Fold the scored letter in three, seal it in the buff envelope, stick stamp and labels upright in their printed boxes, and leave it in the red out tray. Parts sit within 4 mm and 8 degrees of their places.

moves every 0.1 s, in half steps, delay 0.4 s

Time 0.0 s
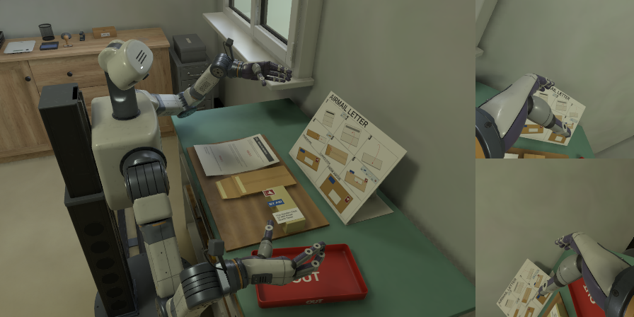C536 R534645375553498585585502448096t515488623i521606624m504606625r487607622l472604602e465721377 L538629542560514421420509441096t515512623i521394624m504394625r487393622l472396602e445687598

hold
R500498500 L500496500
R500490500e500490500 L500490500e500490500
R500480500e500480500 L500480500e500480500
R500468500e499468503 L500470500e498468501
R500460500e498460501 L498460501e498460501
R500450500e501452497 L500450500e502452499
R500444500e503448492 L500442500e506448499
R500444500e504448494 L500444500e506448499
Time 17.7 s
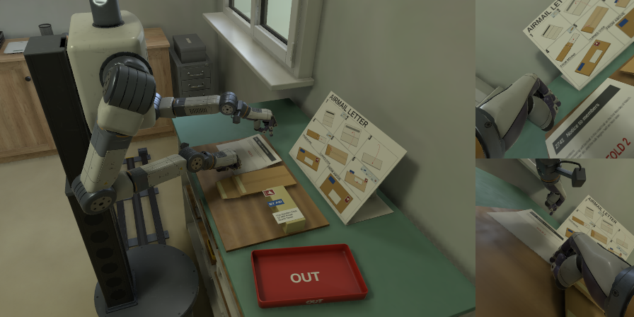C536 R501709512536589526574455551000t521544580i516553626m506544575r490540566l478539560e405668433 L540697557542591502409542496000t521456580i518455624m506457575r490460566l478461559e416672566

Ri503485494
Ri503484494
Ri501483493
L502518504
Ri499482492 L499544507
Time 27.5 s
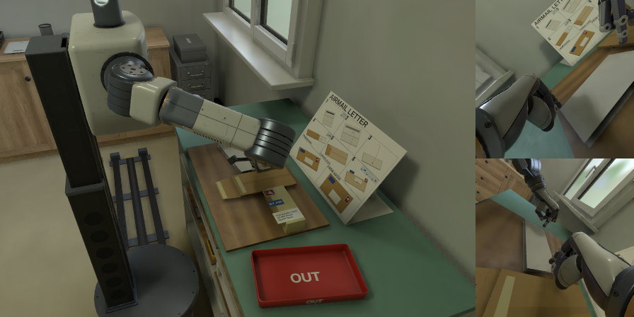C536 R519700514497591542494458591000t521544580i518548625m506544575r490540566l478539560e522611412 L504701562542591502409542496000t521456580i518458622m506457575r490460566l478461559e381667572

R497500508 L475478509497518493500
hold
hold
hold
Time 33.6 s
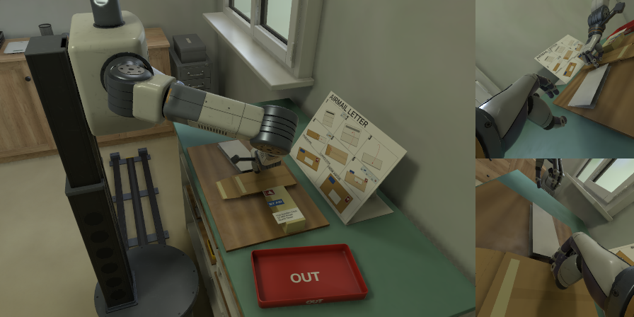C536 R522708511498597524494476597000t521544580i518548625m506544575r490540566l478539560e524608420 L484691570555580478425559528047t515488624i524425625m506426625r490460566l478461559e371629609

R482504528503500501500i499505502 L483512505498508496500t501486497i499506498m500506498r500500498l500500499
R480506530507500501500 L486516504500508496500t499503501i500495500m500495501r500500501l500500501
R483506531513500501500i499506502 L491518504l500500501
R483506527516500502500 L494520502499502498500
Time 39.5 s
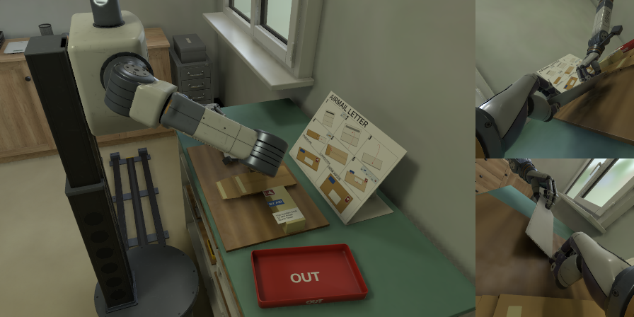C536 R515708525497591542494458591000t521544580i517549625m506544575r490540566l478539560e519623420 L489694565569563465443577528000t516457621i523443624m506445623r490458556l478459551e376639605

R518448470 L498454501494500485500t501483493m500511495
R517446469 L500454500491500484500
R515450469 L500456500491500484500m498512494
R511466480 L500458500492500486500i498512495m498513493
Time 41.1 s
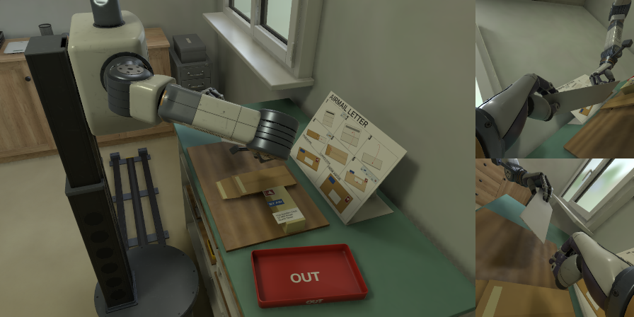C536 R521690514497591542494458591000t521544580i517548625m506544575r490540566l478539560e522604410 L489674565581543459462590519000t514457622i524445624m503446623r489458556l478459551e372637604

Le480544445
Le483544442
Le487544440
Le493542438
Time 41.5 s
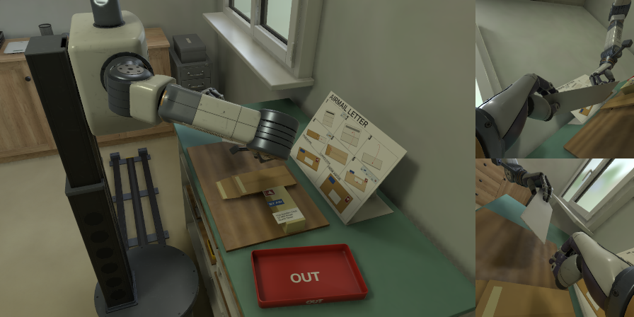C536 R521690514497591542494458591000t521544580i517548625m506544575r490540566l478539560e522604410 L489674565581543459462590519000t514458622i524445624m504446623r489458556l478459551e369641599

Le495542434
R501500497 L501496497496500500500e500540435
R505502481498508501500 L511472476470502506500m500514491e505532452
R512502462496516500500 L524444450441504515500e509520474
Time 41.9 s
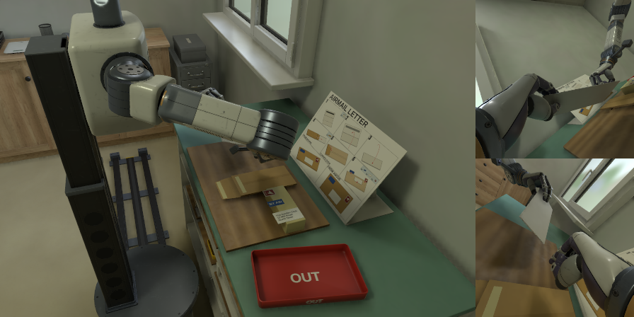C536 R521690514497591542494458591000t521544580i517548625m506544575r490540566l478539560e522604410 L489674565581543459462590519000t515458622i524445624m505446623r489458556l478459551e366650588

R515504445494520501500 L530428433424506520500
R516502443494520501500 L529430431421508524500t501479491i497512495m497515490
R515504445494520501500 L526436434419510529500t502475488i497514494m497516489
R515506450494520501500 L523446438420510533500t502472486i496516493m496518488
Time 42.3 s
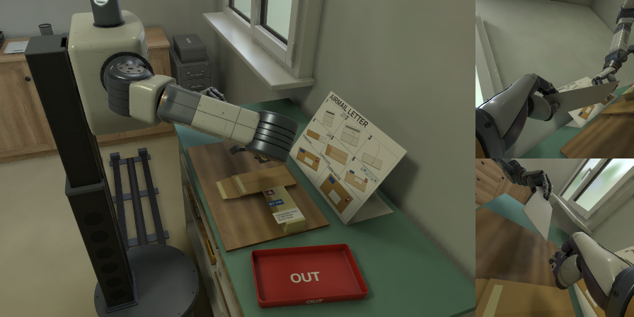C536 R522690512498591541497459591000t521544580i517548625m506544575r490540566l478539560e522605408 L490670563579539454459591508000t515458622i524445624m507446623r489458556l478459551e365657576

R515510459494516501500 L517458440424512535500m497518487
R512514467496514500500 L515468439425512539500t503472486i497517492m498520487
R507520477497510499500 L510482437427514543500m498519487
R504524485497506499500 L504494439430514546500
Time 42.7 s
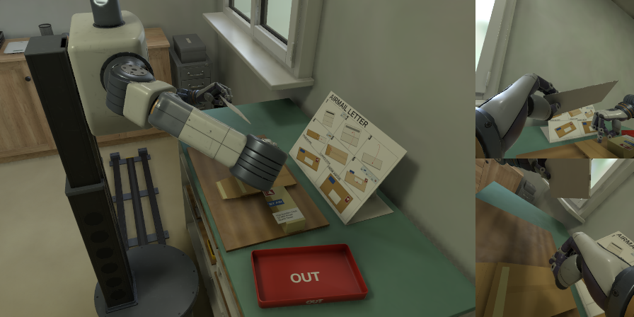C536 R525691500504593537511463592000t521544580i517548625m506544575r490540566l478539560e512613391 L496655547569519430441570460000t515458622i523445624m506447623r489458556l478459551e368659576

R503526492 L497506438433516551500
R501528497 L493518438437516556500t503469484i492512494m498520486
R498530501 L484532439440516559500
R500528500 L476542441444514562500
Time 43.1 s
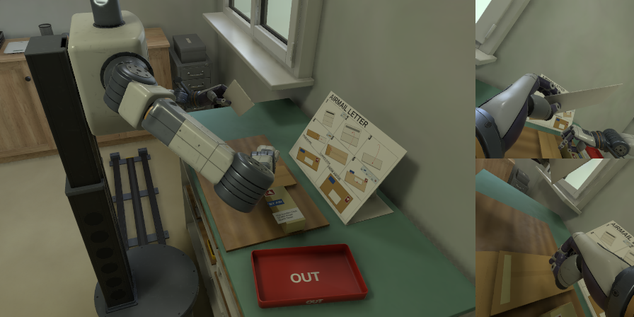C536 R527694495506594534518465592000t521544580i517548625m506544575r490540566l478539560e507617386 L497650536561501421425532442000t516459623i528448624m506447623r489458556l478459551e370660576

R500518500 L465552441449512564500e495492509
L456562443453512566500e491490510
L445572450457510571500
L434580454461510576500
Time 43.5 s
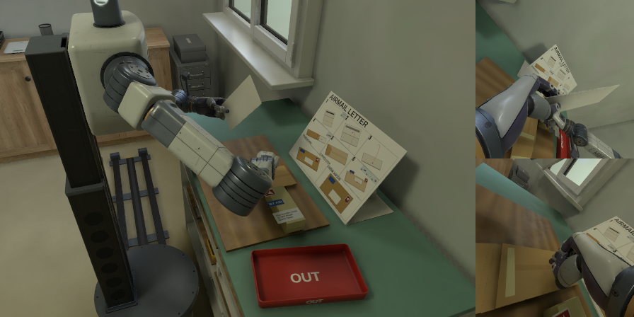C536 R527699494507594533518466592000t521544580i517548625m506544575r490540566l478539560e506621386 L495654523555487417418476449000t514459623i524447624m506447623r489458556l478459551e372660577

L424586461468508577500t505470484i496515492
L415590470473506577500
L415582480479502572500e475480509
L423568488485498561500e477482503
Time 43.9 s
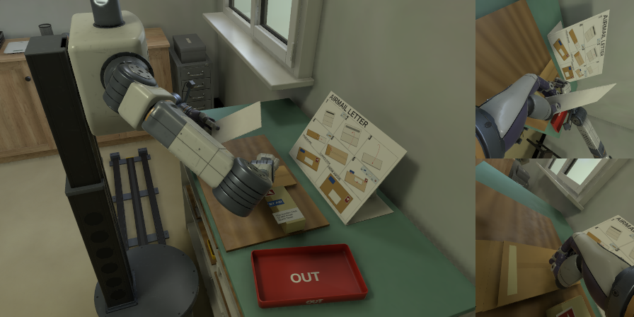C536 R527701494507594533518466592000t521544580i517548625m506544575r490540566l478539560e506622387 L486666512556486418439427470000t514459623i524447624m506447623r489458556l478459551e369659578

L435556476490490548500e464494468
L447546458494480535500e450504421
L460536428495470519500e430506358
L469528409499460507500i497515493m498520486e417488309
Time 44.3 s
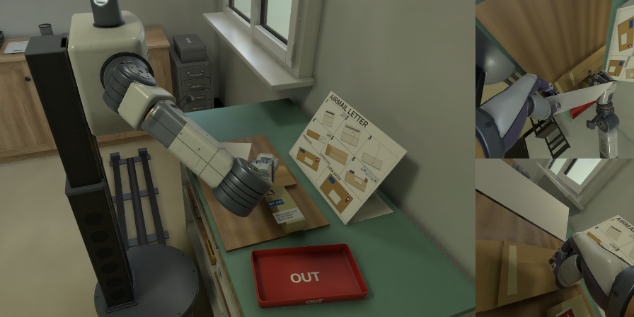C536 R527701494507594533518466592000t521544580i517548625m506544575r490540566l478539560e506622387 L470683507558500418482402487000t515459623i523446624m506448623r489458556l478459551e364655578

L474526396501454502500e419462280
L478524399503456501500
L484528418502466499500
L489532444500480500500
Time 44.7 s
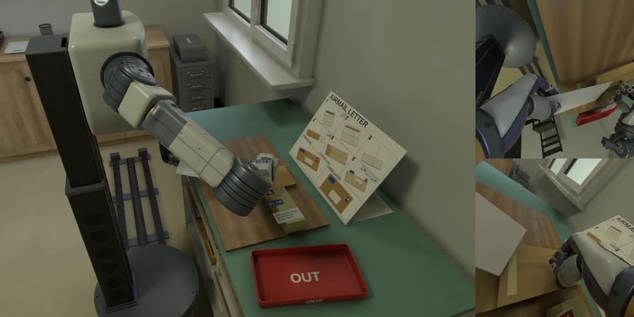C536 R527701494507594533518466592000t521544580i517548625m506544575r490540566l478539560e506622387 L460693495572509431505400492000t515459623i523446624m506448622r489458556l478459551e350654554

L492536466
L492536477e508504483
L496524486e506508499
L499512492e505506502
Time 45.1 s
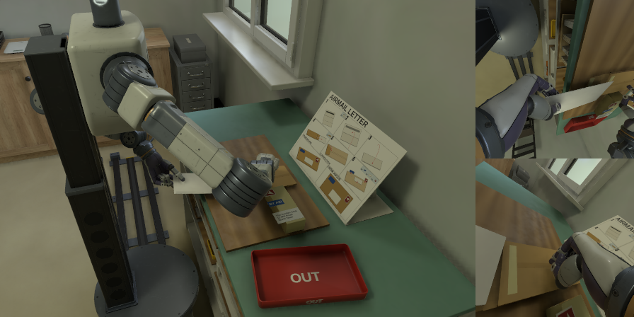C536 R527701494507594534518466592000t521544580i517548625m506544575r490540566l478539560e506622387 L457699479586509449507400493000t515459623i524446624m506448622r489458556l478459551e342644521

R500500500 L499504498e503502501
L500502500501500502500e500502500
Le500502500
L500500500
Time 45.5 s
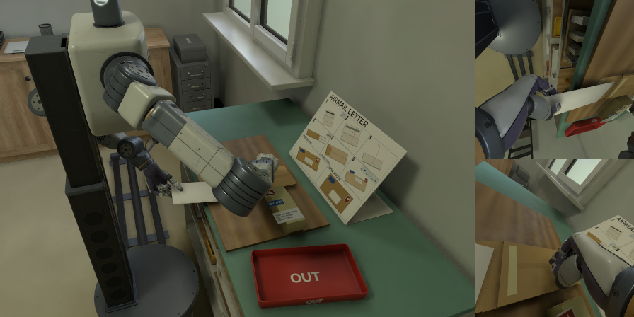C536 R527701494507594533518466592000t521544580i517548625m506544575r490540566l478539560e506622387 L456704476586509450507400493000t515458623i524446624m506448622r489458556l478459551e343644519

hold
hold
hold
R502500499 Lt505471485m498520485
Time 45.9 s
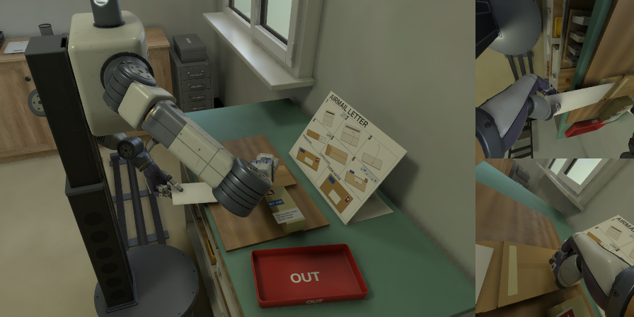C536 R527701494507594533518466592000t521544580i517548625m506544575r490540566l478539560e506622387 L456704475586510450508401493000t515458623i524446624m506448622r489458556l478459551e343645519

hold
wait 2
R499510498501500502500
R498520496
R499524498
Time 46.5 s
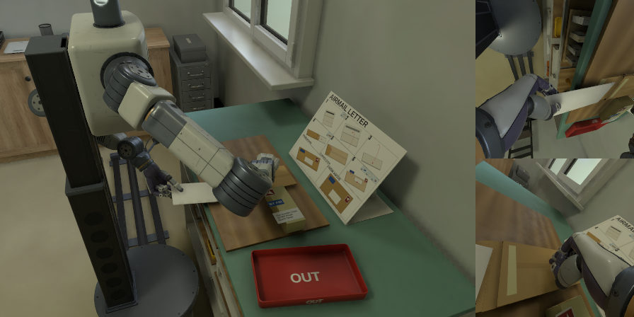C536 R528701494507594533518466592000t521544580i517548625m506544575r490540566l478539560e506622387 L456704475586510450507401493000t515459623i524446624m506448622r489458556l478459551e343645519

R499520498
R500510500
hold
hold
hold
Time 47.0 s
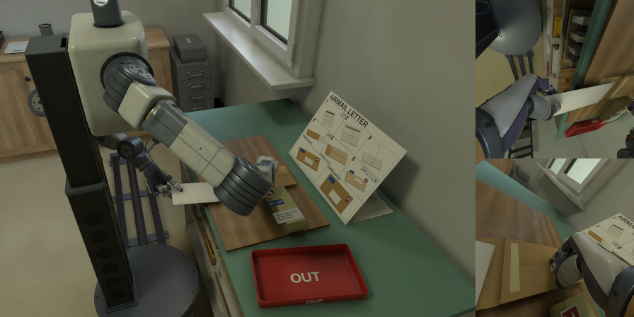C536 R527704494506594534518466592000t521544580i517548625m506544575r490540566l478539560e506622388 L456704475586510450507401493000t515459623i524446624m506448622r489458556l478459551e343645519

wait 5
Le502508514
Ri500499500 Le505514526
R500504500 L501502502499498498500e502512525
R500506500 L498506505500496496500e498502510
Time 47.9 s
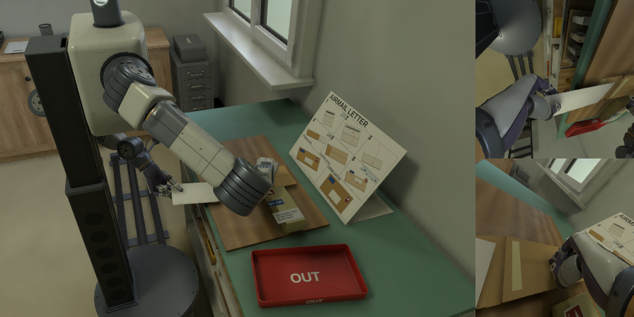C536 R527705494506594534518465592000t521544580i517548625m506544575r490540566l478539560e506623388 L456704475586510450507401493000t515459623i524446624m506448622r489458556l478459551e343645519

R500510500 L496508506499494494500e495494498
R500512500 L496510506499494494500e496492495
R499514498 L501510506499494494500e498496496
R499514498i500501500 L505510507500496496500e503502497
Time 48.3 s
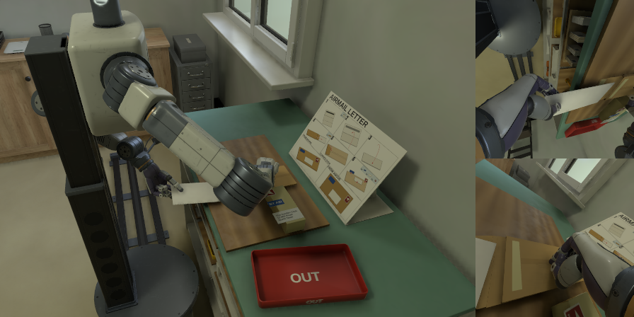C536 R527705494506594534518465592000t521544580i517547624m506544575r490540566l478539560e506623389 L456704476587509451507400493000t515459623i524446624m506448622r489458556l478459551e344646522

L508508503501498497500e503504497
Ri500502501 L507502501501498497500e504504498
Ri500501500 Le502502499
hold
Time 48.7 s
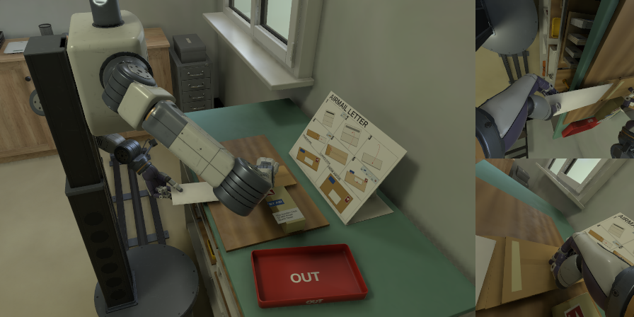C536 R527705494507594535518465592000t521544580i517546624m506544575r490540566l478539560e506623389 L455706477589505454502400493000t515459623i524446624m506448622r489458556l478459551e343646522

Ri499503501
hold
R499514498496502500500i499503501 L504502500
Ri499503501 L508504503e504502494
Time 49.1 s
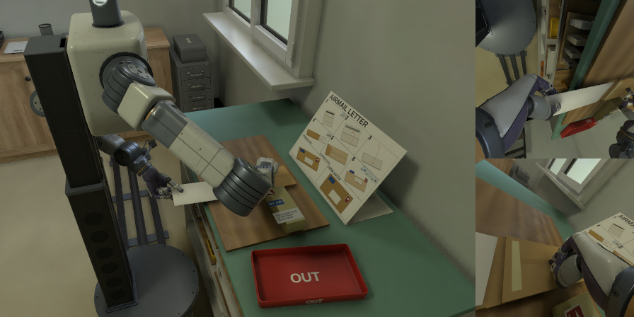C536 R527705494507594535518465592000t521544580i518546624m506544575r490540566l478539560e506623389 L456706477589504455501400493000t515459623i524446624m506448622r489458556l478459551e344646522

L513504505500498500500e506502489
L516504506e506502489
L518504505e508508492
L518502505t504472486
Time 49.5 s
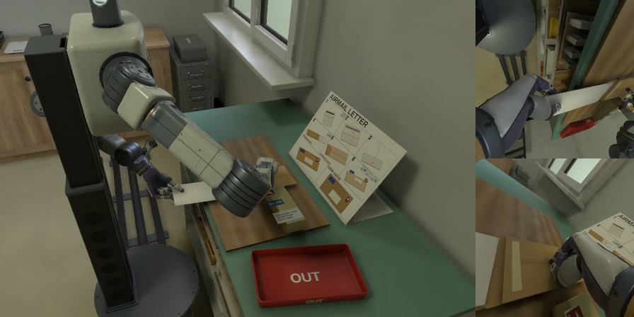C536 R527705494507594534519465592000t521544580i517547624m506544575r490540566l478539560e505624388 L457707477589504455500400493000t515459623i524446624m506448622r489458556l478459551e344646521

Ri499503501 L519502505500500500500
L519502505499498498500
L523502503
Ri499504501 L525502502500496500500
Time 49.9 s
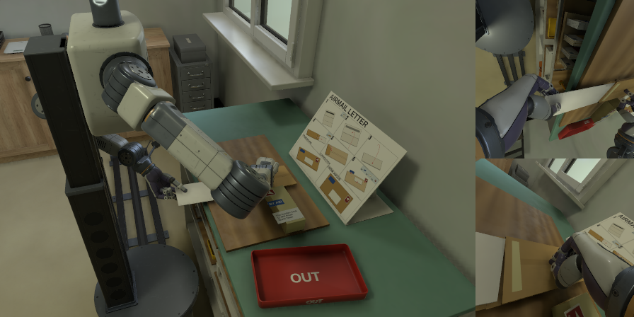C536 R527705494507594534519465592000t521544580i517547624m506544575r490540566l478539560e505624388 L460707478590503456500400493000t515459623i524446624m506448622r489458556l478459551e346648520

L528502503500496500500
L528502505
Ri499505502 L529502507502498499500
L529502507502498499500e519516503
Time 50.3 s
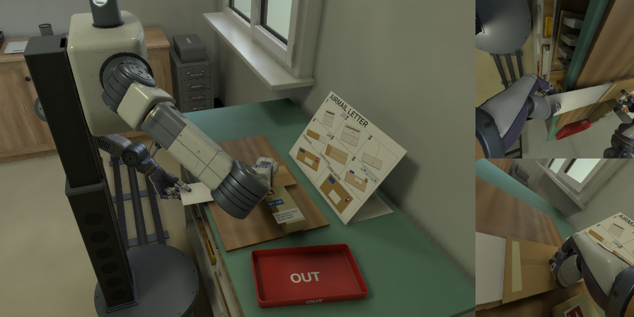C536 R527705494507594534519465592000t521544580i517547624m506544575r490540566l478539560e505624388 L464707479590502457499400493000t515459623i524446624m506448622r489458556l478459551e348650518

L521502504
Ri499503501 L514502503
Ri500502501
L503500501
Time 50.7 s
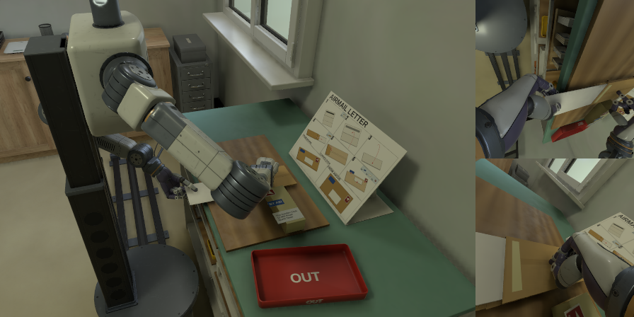C536 R527705494507594534519465592000t521544580i517548624m506544575r490540566l478539560e505624388 L469708480591502459499400492000t515459623i524446624m506448622r489458556l478459551e352652517

Ri499504501
hold
hold
Ri500503501 Lt502482492i498509496m499512492
Ri499504501 Lt500497499i500502500m500502499
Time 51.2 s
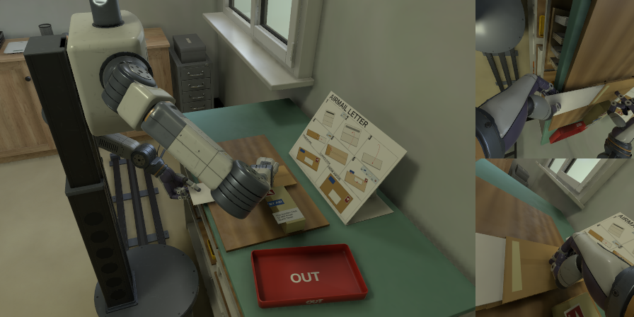C536 R527705494507594534519465592000t521544580i517548624m506544575r490540566l478539560e505624388 L470708480591502459499400492000t515459623i524446624m506448622r489458556l478459551e353653517

Lt500502500i500498500m500498500
Lt500504500i500496500m499497500
Lt500508500i500493499m500493500r500501501l500501501
Lt500509500i500492500m500490501r501503503l500501504
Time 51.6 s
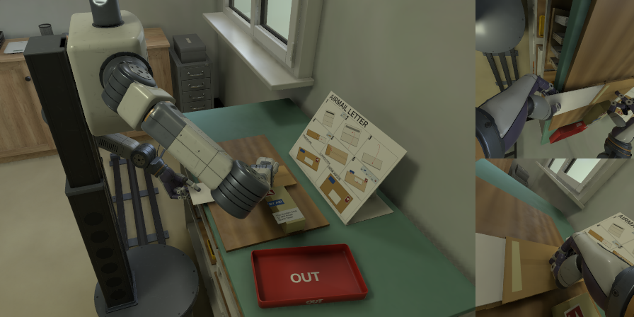C536 R527705494507594534519465592000t521544580i517548624m506544575r490540566l478539560e505624388 L470708480591502459499400492000t515459623i524446624m507448622r489458556l478459551e353653518

Ri499503501 Lt500507501i500495501m500493502r500502506l500501503
Li500495502l501502504
Ri500502501 Li500495502r500500503l501502503
Ri499503501 L505500502m500500501r500500502l501501503
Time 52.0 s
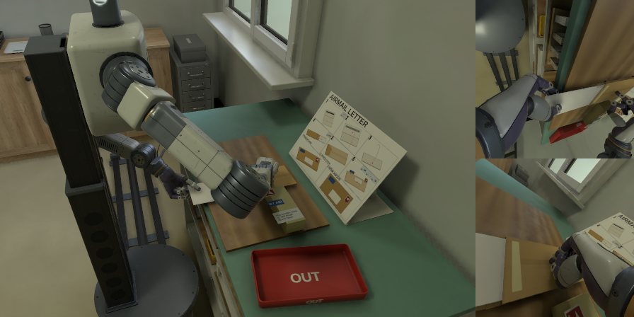C536 R527705494507594534519465592000t521544580i517548624m506544575r490540566l478539560e505624388 L470708480591502459499400492006t515463623i524442624m506444623r490458556l478459551e353653518

Ri500502501 L503498503i501496501r500500502
Ri500501500 L499498503i501496501r500500502l501500502
L491498504r500500502l500500502e489488494
L474498505i501497500r500500502e477476493
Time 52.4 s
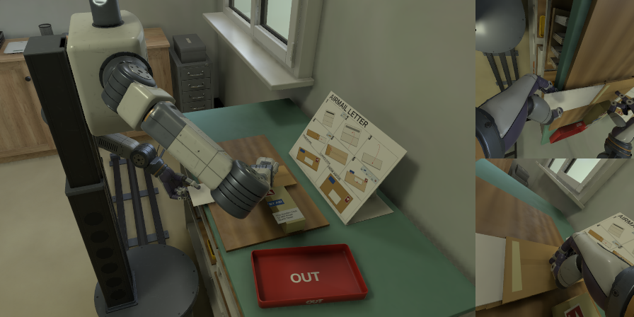C536 R527705494507594534519465592000t521544580i517548624m506544575r490540566l478539560e505624388 L470708480591502459499400492018t515470624i523438625m506437625r490460562l479461557e353653517

Ri500499500 L460498504i500500499
Ri500500501 L451500504i500502499
Ri500498499 L450500506
Ri500497499 L450498506
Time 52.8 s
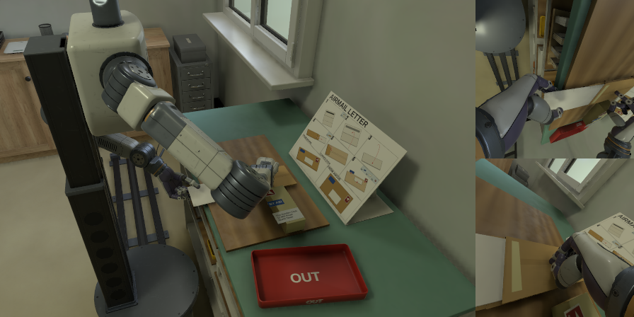C536 R527705494507594534519465592000t521544580i517548624m506544575r490540566l478539560e505624388 L469707481591502459499400492020t515470624i524434626m506436625r490460564l479461559e352652517

Ri501495498 L459494507507508495500
Ri501496499 L477480508526530484500
Ri501495498 L498468510545548474500
L508460509554558468500
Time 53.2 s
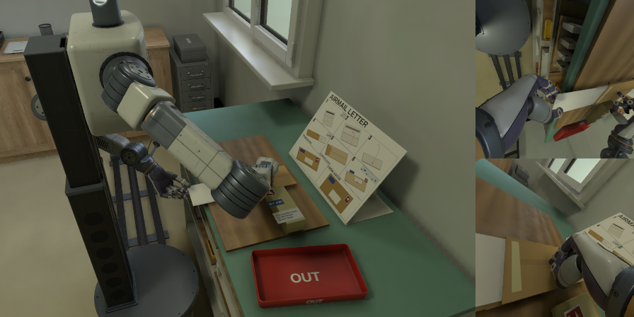C536 R527705494507594534519465592000t521544580i517547624m506544575r490540566l478539560e505624388 L459707482591502459499400492019t515470624i524435625m506436625r490460566l478461559e344644518

Ri500497498 L510462509555558467500e524540620
Ri501496498 L511464506555558465500
Ri501495498 L511466504556558463500
Ri501496499 L512468502555558461500
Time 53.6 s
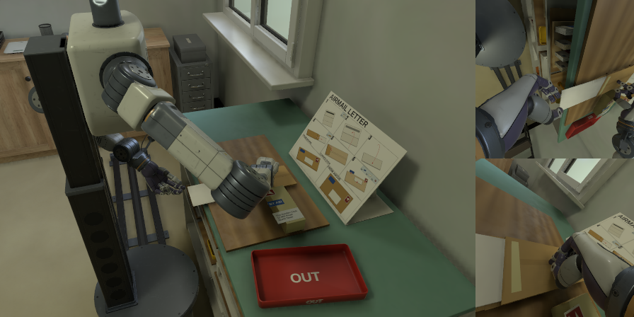C536 R528705494507594534519465592000t521544580i518546624m506544575r490540566l478539560e505624388 L454703482583502444487403478019t515470624i524436625m506436625r490460566l478461559e341645528

Ri501495498 L512470502554556459500
Ri501494497 L511474500554554459500
Ri500496498 L511478495553554457500
R498516494i501493497 L510482493553554457500e591520585
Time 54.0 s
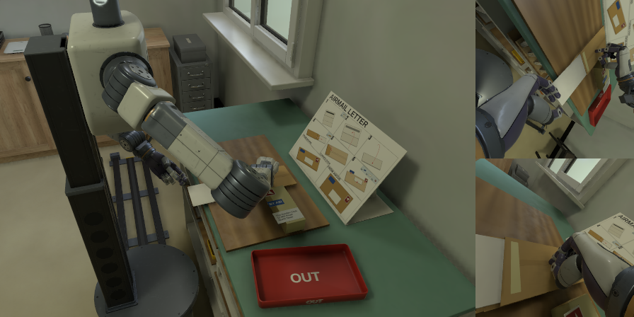C536 R528705495507594534519465592000t521544580i518546624m506544575r490540566l478539560e505624388 L455696482557512418453424456019t515470624i524436625m506436625r490460566l478461559e348653551

L511486491553552457500e596516576
L510490489555552456500e595514563
Ri501492497 L511494484554552454500e593512549
L510500483554552454500e593512538
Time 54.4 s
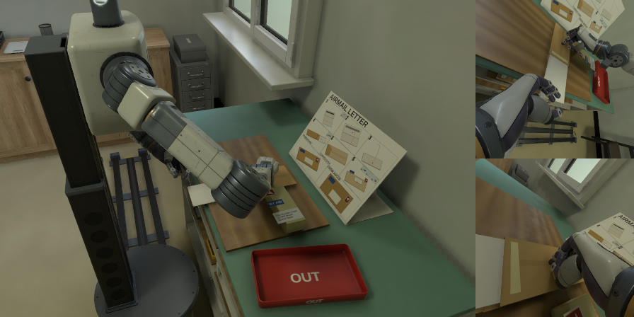C536 R528705495507594534519465592000t521544580i518545623m506544575r490540566l478539560e505625388 L456691482527536410416464460019t515470624i524436625m506436625r490460566l478461559e366659574

Ri501494497 L509506481554550454500e595510528
L508512479554550454500e596508519
Ri501495497 L507516477554550454500
Ri501496498 L507520475554552454500
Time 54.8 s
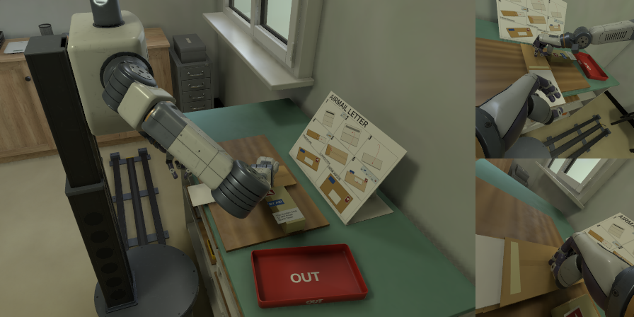C536 R528705495507594534519465592000t521544580i518545623m506544575r490540566l478539560e505625388 L457691480512562423401503488019t515470624i524436625m506436625r490460566l478461559e384661584

L506524473554552454500
Ri500496498 L508528473554552454500
L506526478547544462500
Ri501495498 L503514488527526477500
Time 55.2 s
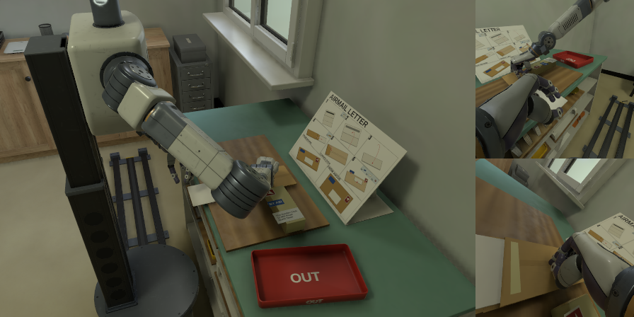C536 R528705495507594534519465592000t521544580i518545623m506544575r490540566l478539560e505625388 L459694477512584447409531528019t515470624i524436625m506436625r490460566l478461559e402663587

hold
Ri501494498
Ri501493497
Ri502491496
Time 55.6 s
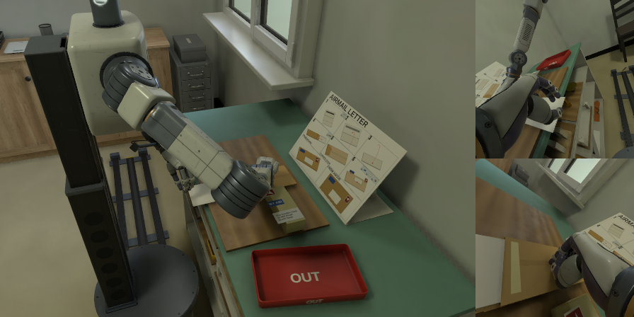C536 R528705495507594534519465592000t521544580i518546623m506544575r490540566l478539560e505625388 L460699473523592470432538563019t515470624i524436625m506436625r490460566l478461559e415663585

Ri502490495
L502502499t502499500i500498501m500499500
Ri501489495 Lt522493499i501484502m500489503r500501503
Ri501489495 Lt543472488i503455495m500467505r499496527l501502509
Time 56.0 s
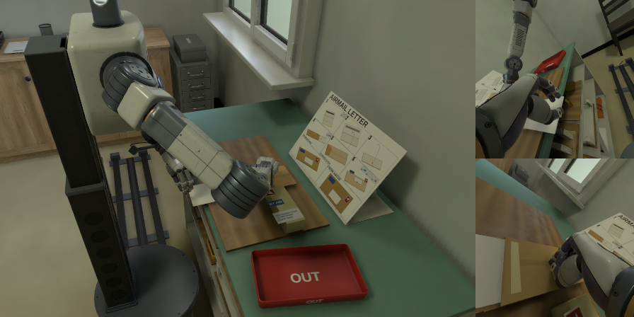C536 R528705495507594534519465592000t521544580i518545624m506544575r490540566l478539560e505624388 L460699473526593473436537567019t515470624i524436625m506436625r490460566l478461559e417663585

Ri502489495 Lt548454472i503432478m499438496r495460553l494484537
Ri502491496 Lt528443459i501443475m498430480r493407537l485444542
Lt502450459i500466477m498450478r493400504l479418516
Ri501495497 Lt489468474i499487488l483434493
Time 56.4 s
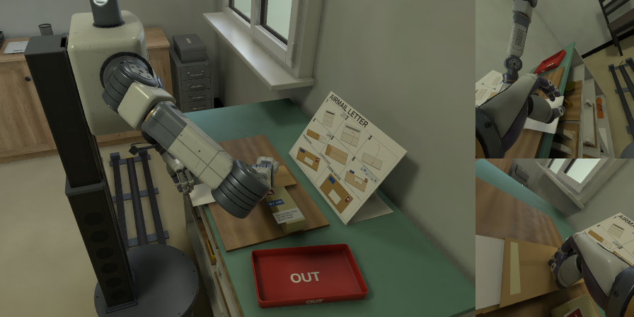C536 R527704495507594534519465592000t521544580i518542622m506544575r490540566l478539560e505625388 L460700473526593473436537567027t537463623i525418627m506424629r490462573l479462561e417663585

R499516494498500501500t500501500i501495497 Lt491486489i499497497l494471486
Ri501496498 Lt496502502i494516514m499515510r500500499l500495496
Lt495518512i490549528m499559516r502538520l503515509
Ri501495497 Lt486533513i492578525m501594489r506585508l510553510
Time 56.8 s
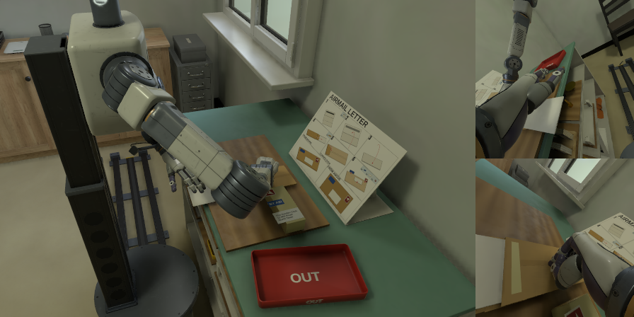C536 R527705495507594534519465592000t521543581i518542622m506544575r490540566l478539560e505625388 L460700473526593473436537567032t566405580i527361602m505356611r482368609l461397601e417663585

Ri500496498 Lt474543506i496571512m502583456r507593472l517575484
L502500499t470539496i500548499m500544451r506563448l514560461
Ri500495498 Lt479528494m500512471r503522461l511526463
Lt488515495i500506498r501503486l504504482
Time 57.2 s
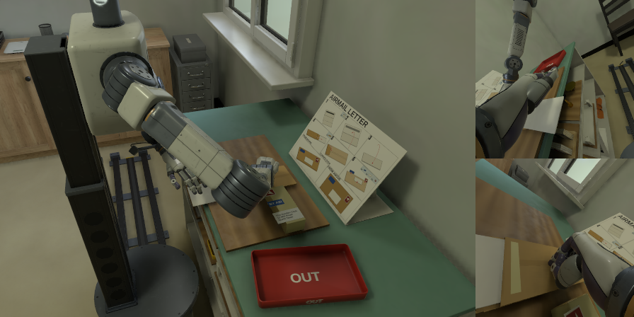C536 R528704495507594534519465592000t521544580i519542622m506544575r490540566l478539560e506624388 L460700473526593473436537567003t556408584i518388621m504392626r483379614l461391597e417663585

Lt493506499m501500497r500500494l501500494
Ri500497498 Lt497502499i500503499l500500495
Lt499501499
Lt499500498
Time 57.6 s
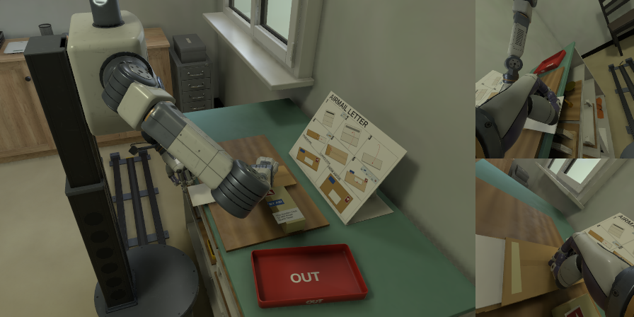C536 R527705495507594534519465592000t521544580i518542622m506544575r490540566l478539560e506624388 L460699473526593473436537567000t525454582i517449626m506457576r490460570l477462564e417663585

L503514501e504498500
L507536501
Ri500496498 L510550502
Ri501495498 L512548502
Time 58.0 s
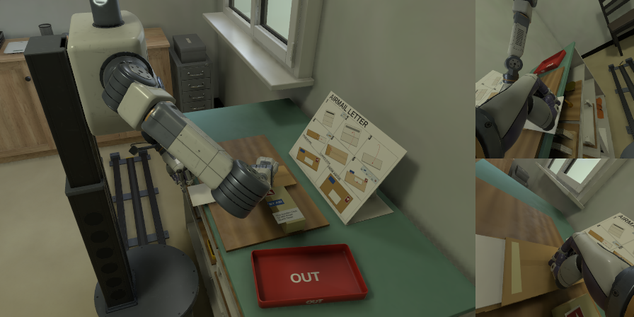C536 R527705495507594534519465592000t521544580i518543622m506544575r490540566l478539560e506624388 L460699473526593473436537567000t522456581i517453624m506456574r490460566l477462560e417663585

L517534504
Ri501494498 L525516507
L533502512
R500516496 L541496515
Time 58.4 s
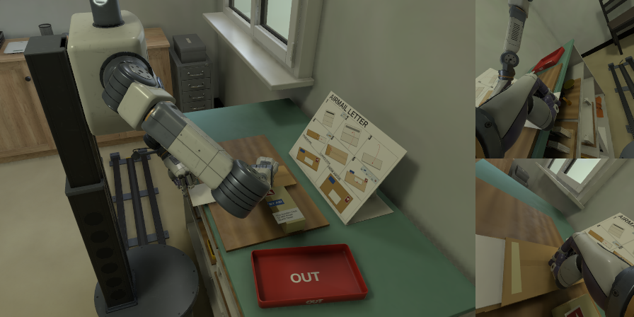C536 R527705495507594534519465592000t521544580i518543622m506544575r490540566l478539560e506624388 L461707473526593473436537567000t521456580i517453624m507456574r490460566l477462559e416664584

Ri500498498 L549496518
Ri500498499 L556496517e545482513
Ri499499499 L556496519
Ri499501500 L556496519
